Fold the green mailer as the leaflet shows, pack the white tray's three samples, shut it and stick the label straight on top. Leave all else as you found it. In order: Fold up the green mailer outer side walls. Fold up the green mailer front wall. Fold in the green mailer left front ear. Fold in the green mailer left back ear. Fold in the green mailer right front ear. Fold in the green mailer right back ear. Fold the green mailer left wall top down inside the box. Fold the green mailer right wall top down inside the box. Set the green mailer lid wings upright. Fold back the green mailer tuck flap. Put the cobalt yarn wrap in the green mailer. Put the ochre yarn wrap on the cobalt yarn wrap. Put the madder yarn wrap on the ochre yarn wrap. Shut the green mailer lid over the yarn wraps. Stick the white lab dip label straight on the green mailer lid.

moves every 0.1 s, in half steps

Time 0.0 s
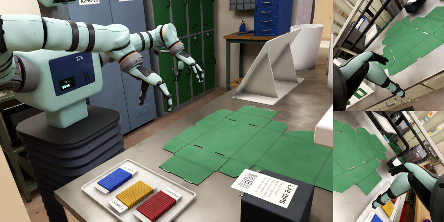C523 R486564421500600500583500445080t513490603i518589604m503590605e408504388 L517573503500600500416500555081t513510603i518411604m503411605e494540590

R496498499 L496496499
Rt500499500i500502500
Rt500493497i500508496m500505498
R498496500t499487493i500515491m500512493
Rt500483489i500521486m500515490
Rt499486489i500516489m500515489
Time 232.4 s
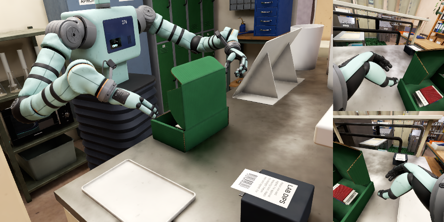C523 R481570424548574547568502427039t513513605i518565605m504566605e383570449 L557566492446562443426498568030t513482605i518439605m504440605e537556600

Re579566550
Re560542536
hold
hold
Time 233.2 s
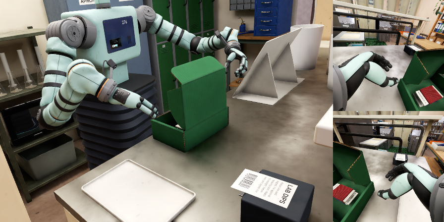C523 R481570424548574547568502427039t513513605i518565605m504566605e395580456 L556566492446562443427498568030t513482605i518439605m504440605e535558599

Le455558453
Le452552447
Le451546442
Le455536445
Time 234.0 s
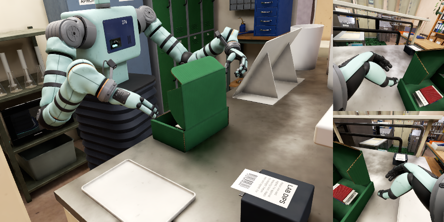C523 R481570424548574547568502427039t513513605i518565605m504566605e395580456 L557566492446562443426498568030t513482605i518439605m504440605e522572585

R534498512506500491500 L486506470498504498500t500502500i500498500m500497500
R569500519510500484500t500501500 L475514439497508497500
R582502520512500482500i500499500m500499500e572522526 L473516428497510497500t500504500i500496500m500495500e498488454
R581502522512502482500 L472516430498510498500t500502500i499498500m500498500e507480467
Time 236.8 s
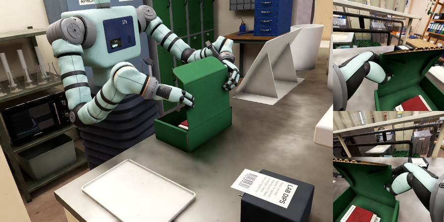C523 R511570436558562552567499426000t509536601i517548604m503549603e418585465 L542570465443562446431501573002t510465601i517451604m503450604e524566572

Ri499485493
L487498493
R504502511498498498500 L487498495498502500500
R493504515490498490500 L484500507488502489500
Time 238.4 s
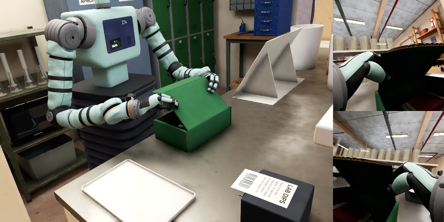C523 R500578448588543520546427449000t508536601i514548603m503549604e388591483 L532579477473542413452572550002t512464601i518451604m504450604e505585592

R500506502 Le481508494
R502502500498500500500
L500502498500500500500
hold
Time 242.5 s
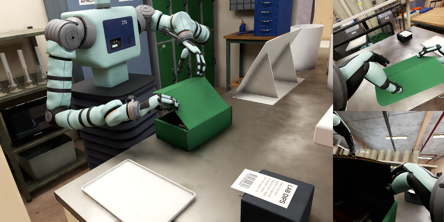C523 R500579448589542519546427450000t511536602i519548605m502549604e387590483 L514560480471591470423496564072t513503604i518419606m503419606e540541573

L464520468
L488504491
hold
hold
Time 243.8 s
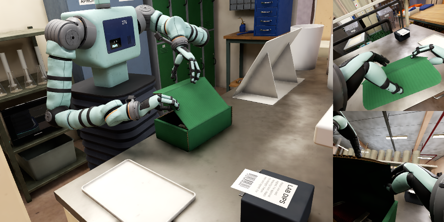C523 R500579448589542519546427450000t510536602i519548605m502549604e387590483 L510563476470591471422495563074t512504604i518417606m503417606e537542567

Rt502528483i497479489 L498508508493498494500t500491501i500504501m500502500
Rt502529482i497477488m501486493 L496512509492498492500t500498500i500501500
L496512509490500490500t500498500i500503500m500504500
L496512509490498490500t500499499i500502499m500504500
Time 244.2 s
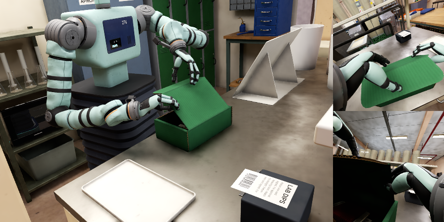C523 R500579448589542519546427450000t510537602i518548605m502548604e387590483 L509565477476591465422503562068t512500605i518420606m503419606e537546570

Ri498476487 L496512509490498490500m500505500
Rt501516493i499487495m502493497 L497510505492500492500t500498500i500503500
R498498500498500500500t501500500i501500500m501500500 Lt500493501i500505501m500503500
R498496500498498498500t501500500i500501500m501501500 L498500502t501484500i500511500m500505499
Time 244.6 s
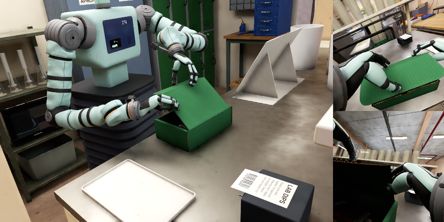C523 R500579448589542519546426450000t510535602i518548605m502549605e387590483 L509568478481590460422511561061t513497605i518424606m503424606e536549572

R498494500498498498500t500499500i500502500m500502500 Lt501480499i500512500m500506499
R495494497498500498500t500501499i500499499m500500499 Lt500487499i500507500
R491494496498500498500t500501499i500500499 Lt499501500i500498500m500502500
R489496495t500496499i500505500m500505500 Lt499509500i500494500m500499500
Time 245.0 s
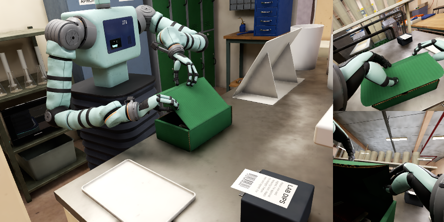C523 R499578447589541519545425451006t510531603i518550605m502550604e387590483 L509568477481590460422511561040t514482605i518433606m503427605e536549572

R487498495t502491500i500510500m500510500 Li500494500
R482498488i499508501m501508501 Lt500508500i500495500
R478496481t503490501 Lt500499499i500503499m500506500
R471496473t502493501i500503500m501503500 Lt500498499
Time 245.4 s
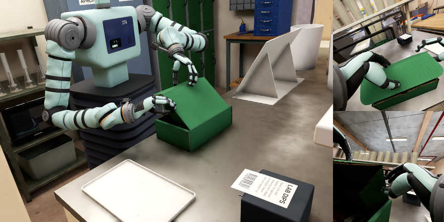C523 R496578444589541519545425451024t512522603i518559605m502559605e385590482 L509568478481590460422511561052t513491605i518427606m503425605e536549572

R465494466i500502500m501502500 Lt500498500i500503500
R473486457495494503500t500498501 Lt499501500
R495474448486482509500 Li500499500
R512468443481474512500 Lm500502500
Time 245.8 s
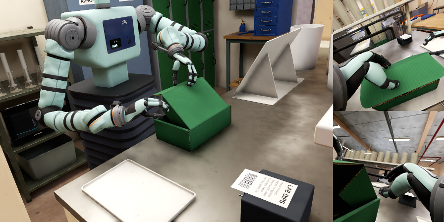C523 R491576434586545523550424458030t513518604i518560605m503561605e383586473 L509568478481590460422511561048t513490604i518430606m503429605e536549572

R522472446481472514500t500501500
R532480456481474514500
R542490466479474514500
R550502478479474514500i500499500m500499500
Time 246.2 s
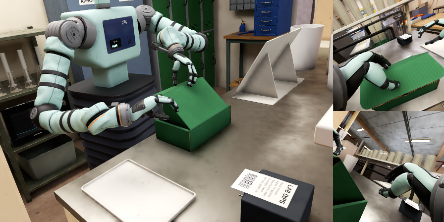C523 R497573424575557533564426482030t513518604i518561605m503561605e392578453 L509568477481590460422511561048t512491604i518430605m504430605e536549572

R556510486479474514500
R561516493479474514500
R562520499479474514500
R558522509479472514500t500501500
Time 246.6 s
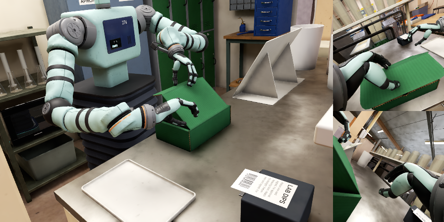C523 R510577421561570537573432508029t513518604i518560605m503560605e409571444 L509568477481590460422511561048t513491604i518430605m504430605e536549572

R553524520479472514500
R549526529479474514500
R545526539479474514500
R541528548478474516500m500499500
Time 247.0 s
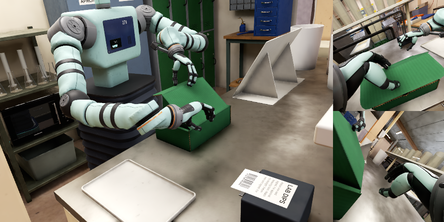C523 R521585427546581537574442534028t513519604i518560605m503560605e425565441 L509568477481590460422511561048t513491604i518430605m504430605e536549572

R537530553479474514500
R532538560481476512500
R524548567483480511500
R515542554488486508500
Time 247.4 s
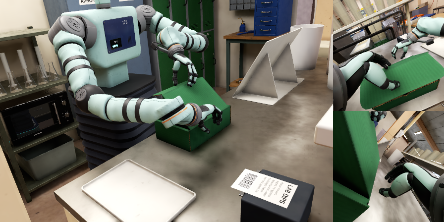C523 R528595439531590532571456555027t513519604i518560605m503559605e436563444 L509568477481590460422511561048t513491604i518430605m504430605e536549572

R504518528
hold
hold
hold
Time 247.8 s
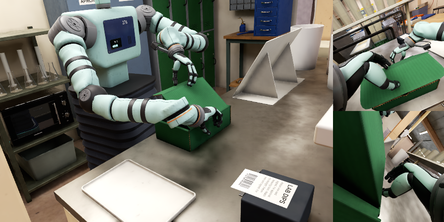C523 R529597442529591531570458557027t513519604i518560605m503559605e437564445 L509568478481590460422511561048t512491604i518430605m504430605e536549572

hold
hold
R500494502
hold
R499496504
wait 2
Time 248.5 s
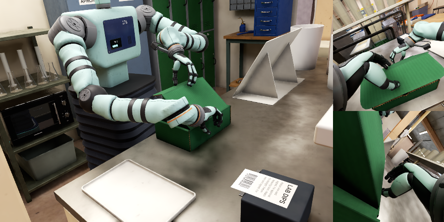C523 R529597442529591531570458557027t513519604i518560605m503559605e437564445 L509568478481590460422511561048t512491604i518430605m504430605e536549572

R499496512500496500500
R499496522500494500500 L499498504498498498500t500501500
R498496526500494500500 L497504505490496490500t500502500i500498500m500499500
R499496524500494500500 L494512507480494481500
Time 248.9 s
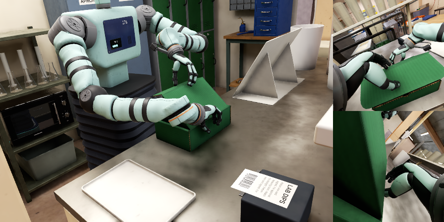C523 R529597446528591532569458559027t513519604i518560605m503559605e437564446 L509568478485589457421515560049t513491604i518429605m504430605e535550573

R499496516 L494514507475492476500t500504500i500496500m500496500
L495514503473494476500t500502500i500499500m500498500
R500498502 L498514500473496476500
L500514498473496474500t500497500i500503500m500503500e491518514
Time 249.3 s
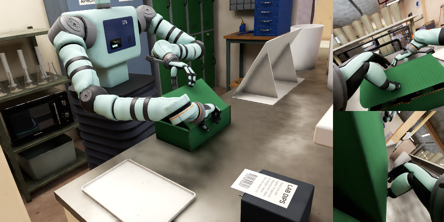C523 R529597448527591532568458561027t513519604i518560605m503559605e437565446 L509571478502580440424540551055t513495604i518427605m504427605e532558577

L502516498473496474500t500492500i500504500m500502500
Ri500499500 L504516499473496476500t501483499i500509500m500505500
L502518498473496476500t501471495i499517498m500509499
L500516498475498476500t502465490i499522495m500513497
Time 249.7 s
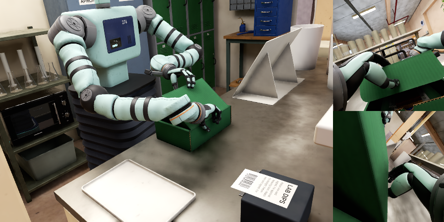C523 R529597447527591532568458560027t513519604i518559605m503559605e437564446 L510574477518565426432563538038t514484604i518436605m504431605e529563579

L500510500485500486500t498506501i500497500m500501500
L502502500493500494500t498516502i501491501
L502500498t498519502i501490501m500496501
Lt498514500i500496500
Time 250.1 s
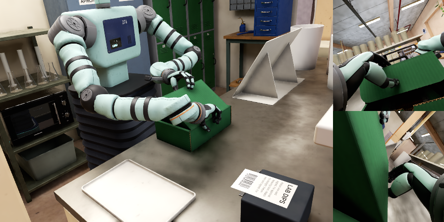C523 R529597447527591532568458560027t512519604i517559605m503559605e437564446 L510575476522558421436569533044t513489605i518432605m504433605e528564580

Rt501501500
Li500501500
L499506504t499500500i500501500
L497520503497498495500t499498500e496504499
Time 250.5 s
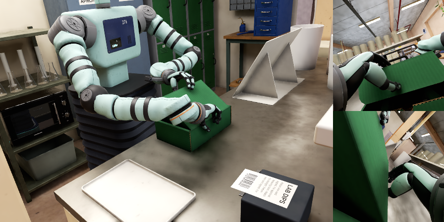C523 R529597447527591533568458560027t513520604i517559605m503559605e437564446 L510576476522558421436569533052t513496604i518432605m504432605e528565580

Ri501499499 L495530505497498497500t499495500i500502500m500502500e492508498
L494532507505498507500t500494500
L494524507508498510500t500493500m500501500
Ri501500500 L497510503t500491500i500504500m500503500
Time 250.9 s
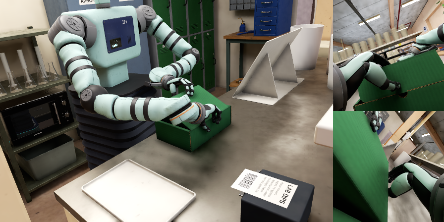C523 R529597447527591532568458560026t513520604i518559605m503559605e437564446 L509583477522560423434567534049t513494604i518434605m504431605e526567581

hold
Lm499505499
Li500502500
L500500502505500505500
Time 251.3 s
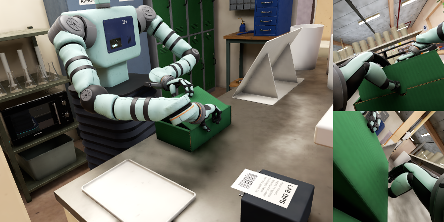C523 R529597447527591532568458560026t513520604i518559605m503559605e437564446 L509583477521560423434567534045t513492604i518436605m504432605e526567581

Ri500499501 L497504503515498516500m500504500
L497504505522498523500
L497504505525498526500t500494500i500503500m500506500e504494493
L495502505525498526500t500495500m500505500
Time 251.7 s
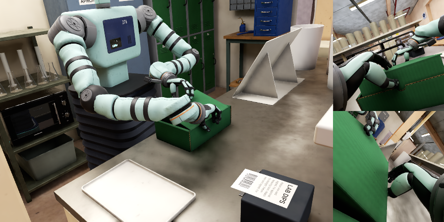C523 R529597447527591532568458560026t513520604i518559606m503559605e437564446 L508585478512574433424550542037t513486604i518438605m504434605e526567580

L495502505525496526500
L497502503523496526500e497498485
L497500503523496526500
Ri500501499 L497500503523496526500t499500500i500498500
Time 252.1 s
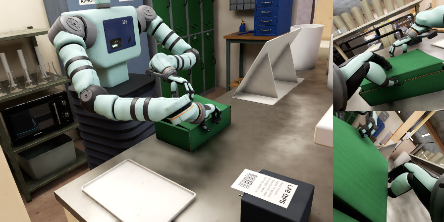C523 R529597447527591532568458560026t513520604i518558606m503559605e437564446 L507586479498586448416526547032t513483604i518440605m504437605e525567577

L499500504525498526500m499502500
L500502502525500526500t500501500i500498500m499501500e502488480
L500502502523500526500
L500502502523502526500t500502500i500499500
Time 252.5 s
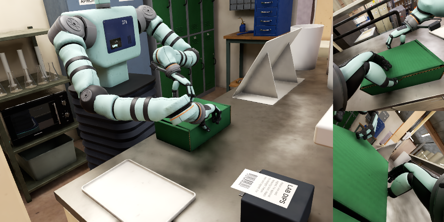C523 R529597447527591532568458560026t513520604i518559605m503559605e437564446 L507587480481592465413500549033t513483604i518438605m503438605e524565573

L500502502523502526500t500501500i500499500m500499500
L500502502525502526500t500501500i500499500
L500502502525502526500t500501500i500499500m500498500
L500500502518502522500m500498501
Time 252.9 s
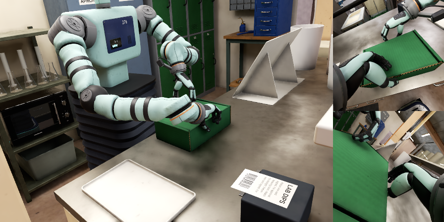C523 R529597447527591532568458560026t513520604i518559605m503559605e437564446 L506588480462591483416474548035t513484604i518437605m503437605e525562568

L500498502508500510500
hold
L497500503500500500500
Lm500498501
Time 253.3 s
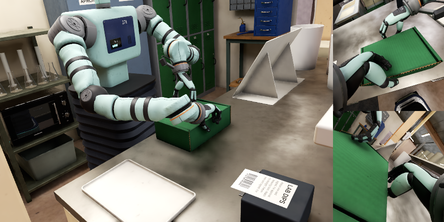C523 R529597447527591532568458561026t513520604i518559605m503559605e437564446 L506588480458590487417468547036t512485604i518437605m504437605e525561567

R500484490498508500500 L497496505
R504458464498522500500 L492488508
R498438446498534498500 L493472515498506500500t500498500i500501500m500501500
R482432443498538498500 L499450522494522499500t501490499i500506499m500504499
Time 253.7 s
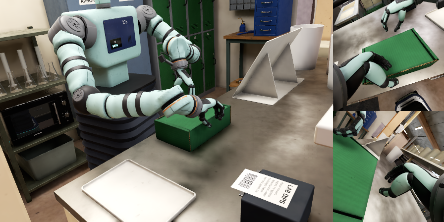C523 R529588438533591526578458547026t513520604i518559605m503559605e433563443 L505584482458590488420469551035t513484604i518437605m504436606e526560568

R465434443498536498500 L509438524490532498500t500499500i500501500m500503499
R457438443498536498500 L522442523490536498500t500497500i500502500
R451446442498538498500 L535454518490536498500t501487497i500508499m500506499
R445456443498538498500 L547464510490536498500t500497500i500504500m500504500
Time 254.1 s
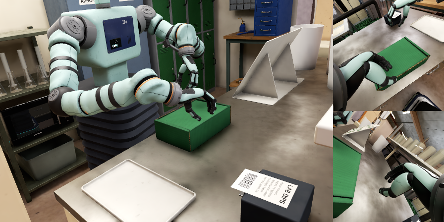C523 R519576424540591513587458524026t513520604i518559605m503559605e417561436 L511573486457590492436475573020t513475603i518443605m504441605e532556573

R441466442499536496500 L556470506490536498500t500498500i500504500m500504500
R435474441498536498500 L561474503490534498500t499501502i500502501m500504501
R431478440498536498500 L565478502490534498500i500503501
R429482441498536498500 L567480501488536497500t500497500i500504500m500505500
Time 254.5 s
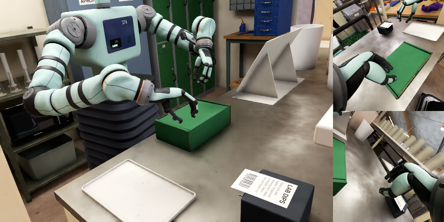C523 R505570410544590501590456499026t513520604i518559605m503559605e400558434 L525568486456590498458482589017t513475605i518446606m504446606e535554577

R429484441498538500500 L569482501488536497500t500495500i500506500m500505500
R429486441498538500500 L569482501489536495500t500495500m500505500
R429486439498536498500 L569480501489536495500t501490497i500507498m500503499
R429484439498536498500e452498514 L569480501491534496500t500499500i500502500m500502500
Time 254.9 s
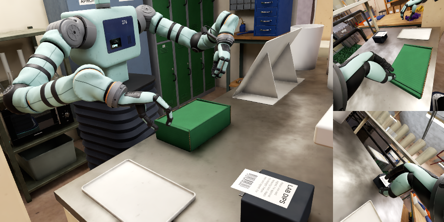C523 R489567396544589487585454474026t513520604i518559605m503559605e386555436 L541564485458591502484490598003t513467604i518453605m504451605e536549574

R429484439498538498500e460502516 L555486502493528496500t500496500i500505500m500505500
R427486439498538500500e466504517 L526492502t499500501i500503501
R441488452498530500500e477506513 Lt500497501i500505500m500505500
R470492479498516500500e490504506 Lt500496500m500504500
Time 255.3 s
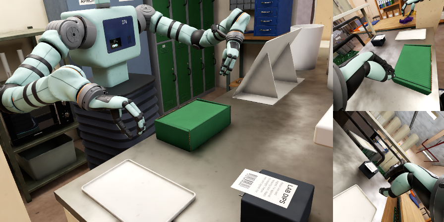C523 R475565384541588476576453455026t513520604i518559605m503559605e378555439 L546563485459591504493493599000t513467605i518456606m504456605e537545571

L499498504500500500500t502485494i499512495m500505497
Lt504470483i498522489m501511494
Lt505465477i497525485m501512492
Lt505474486i497519490m501509496
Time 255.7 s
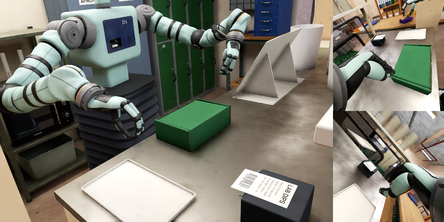C523 R475565384540588476576453454026t513520604i518559605m503559605e377556439 L547563485459591504493493599000t511459602i518462604m503460604e537545570

L497496503t504484492i499512494m501505498
L495496505t502493496i500505498m501502500
Lt501501500i501500501m501499501
Lt501503500i502499501m500499501
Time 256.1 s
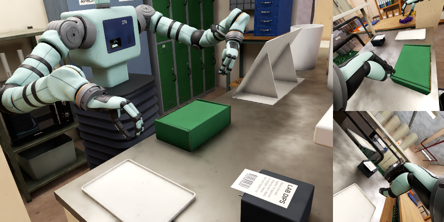C523 R475565384540588476576453454026t513520604i518559605m503559605e377556439 L546563485459591504493493599000t511461602i519459605m503459605e537545571

Lt500503500i500499500
hold
B500500501
Lm499499500 B500497510
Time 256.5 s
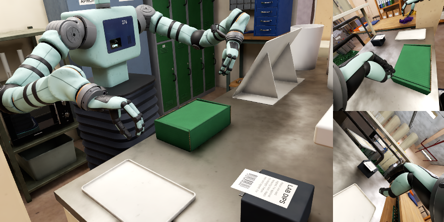C523 R476565384540588476576453455026t513520604i518559605m503559605e378556439 L546563486459591504493493599000t511462602i519458605m503459605e537545571

B501491526
Li501500500 B501485542
B501481551
Lt500501500 B502481552
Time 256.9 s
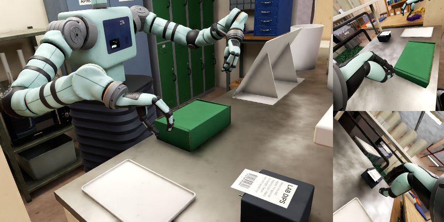C523 R494565385543588481581453465026t513520604i518559605m503559605e388556428 L551563495459591498480493598000t511462602i520458605m502458605e531545577

B502484544
Lm501500500 B501489529
Li499501500
Lt500500501
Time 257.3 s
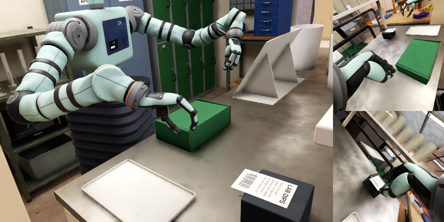C523 R505565385544588484583453471026t513520604i518559605m503559605e398556420 L553563500459591495473492596000t511463602i520458605m503458605e527545582

Lm500501500
hold
hold
hold
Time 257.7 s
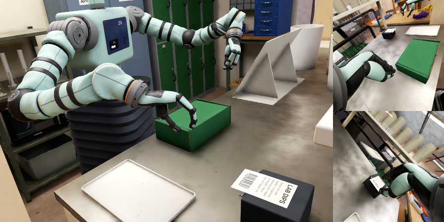C523 R504565386544588484583453471026t513520604i518559605m503559605e398556420 L553563500459591495473493596000t511462603i520458605m503458605e527545582

Lt500500499
hold
hold
hold
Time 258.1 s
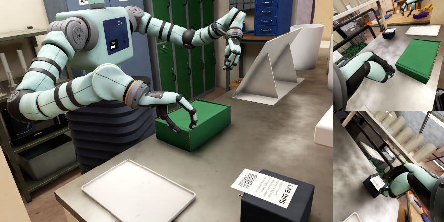C523 R504565386544588484583453471026t513520604i518559605m503559605e397556420 L553563500459591495473493596000t511463602i520458605m503458605e527545582

R530506492 Lt500499500
R562518481
R575520478
R572516481
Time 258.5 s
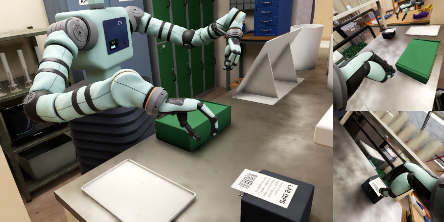C523 R517569381544588485583453471026t513520604i518559605m503559605e409557419 L553563500459591495473493596000t511463602i520458605m503458605e527545582

R543508491 Lm501501499
hold
hold
hold
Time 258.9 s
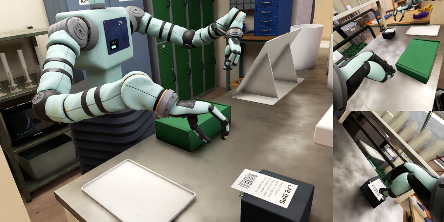C523 R521570381544588484583453471026t513520604i518559605m503559605e414557419 L553563500459591495473493596000t511463602i520458605m503458605e527545582

hold
hold
R503498503
R502498502
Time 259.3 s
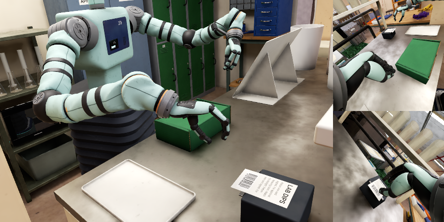C523 R521571380544588484583453471026t513520604i518559605m503559605e415557419 L553563500459591495473493596000t511463602i520458605m503458605e527545582

Lm500501500
hold
hold
hold
R500496502e514516511
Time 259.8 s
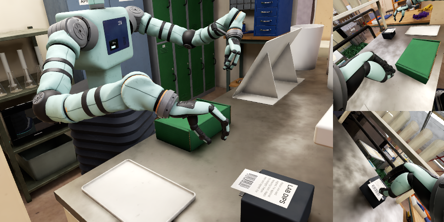C523 R521571380544588484583453471026t513520604i518559605m503559605e415557419 L553563500459591495473493596000t511463602i520458605m503458606e527545582

Re528540529 Li499502499
Re540552540
R499496504e547552545
Re553546548 Li500501500
